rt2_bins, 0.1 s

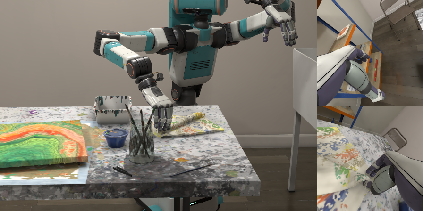R 594 -553 792, 5 0 -100, 100 9 5, 20, tips 15 31 123, 21 66 123, 4 65 124, -13 62 121, -29 63 108. L 637 -67 1047, 0 0 -100, -100 0 0, 93, tips 15 10 122, 21 -103 119, 4 -105 123, -13 -106 119, -28 -102 98. Camera 2002 -1551 1355, -79 55 -27, 57 82 0

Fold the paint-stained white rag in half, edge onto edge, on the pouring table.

0 128 128 128 128 128 128 139 128 128 128 128 130 128 128 129 128 128 127 128 128 128 128 128 128 128 128 128 128 0 128 128 128 128 128 128 128 128 128 128 128 128 128 128 128
